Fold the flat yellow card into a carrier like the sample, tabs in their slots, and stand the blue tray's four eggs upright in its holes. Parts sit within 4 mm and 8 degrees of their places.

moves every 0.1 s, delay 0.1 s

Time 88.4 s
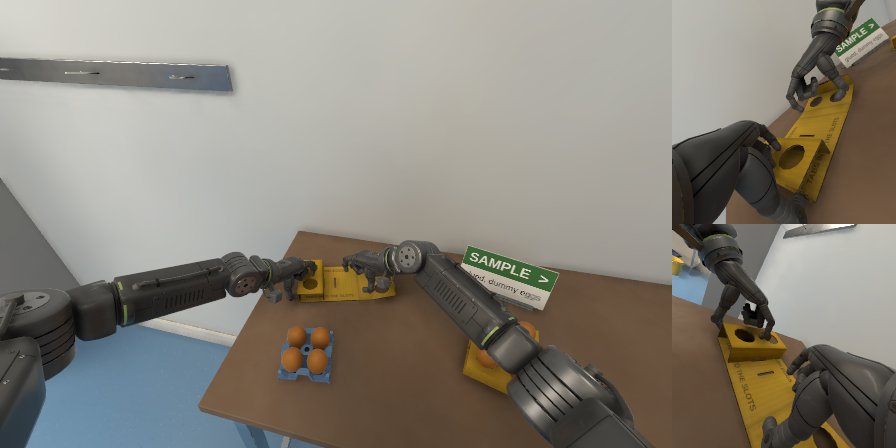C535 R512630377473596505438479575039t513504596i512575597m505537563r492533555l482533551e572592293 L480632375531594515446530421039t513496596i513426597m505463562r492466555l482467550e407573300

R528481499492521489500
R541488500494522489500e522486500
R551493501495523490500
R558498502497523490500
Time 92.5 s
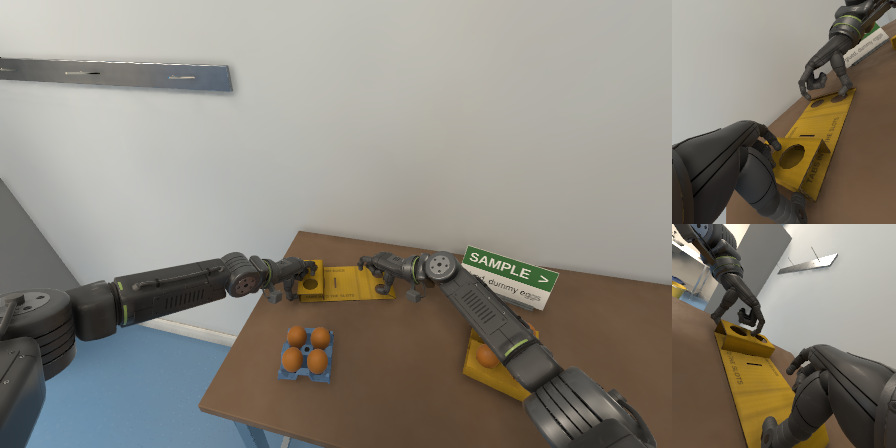C535 R521631379457589518436456563039t513504596i513575597m505537563r492533555l482533551e575597288 L480632375531594515446530421038t513495596i513425597m505463562r492466555l482467550e407573300

R490499500496503496500
R492496499493505492500 Li500507502
R494495499491505491500
R494495499491504492500 Lt502500500
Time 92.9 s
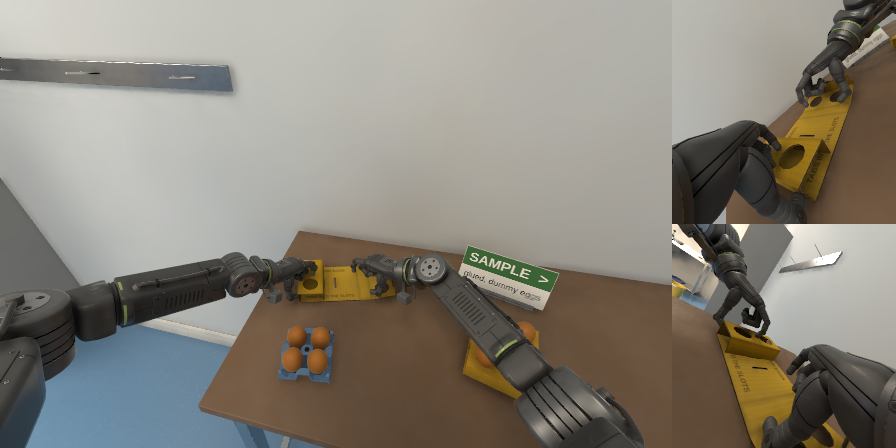C535 R516632379459590517436458565038t513505596i513575597m505537563r492533555l482533551e574597289 L480632375531594515446530421038t513495596i513425597m505463562r492466555l482467550e407573300

R494496500493503494500
R492497500494502495500
R491498500495502496500
R491499500495502496500
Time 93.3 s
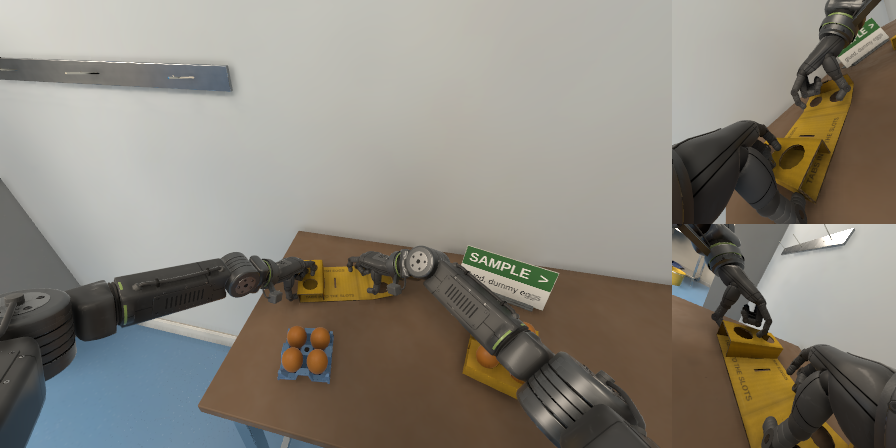C535 R514631378467594510436470570038t513504596i513575597m505537563r492533555l482533551e574593291 L480633375531594515446530421038t513495596i513426596m505463562r492466555l482467550e407573300

R493500500496502496500
hold
hold
R500500501
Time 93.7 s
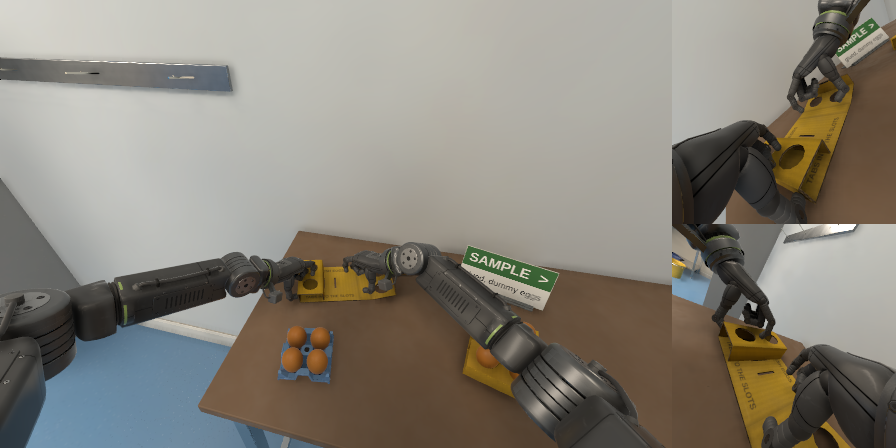C535 R512631378471596506436476573038t513504596i513575597m505537563r492533555l482533551e572591293 L480633375531594515446530421038t513495596i513426596m505463562r492466555l482467550e407573300

Li500507503
hold
hold
R506493500496506497500
R511485499493512493500 Lt501500500
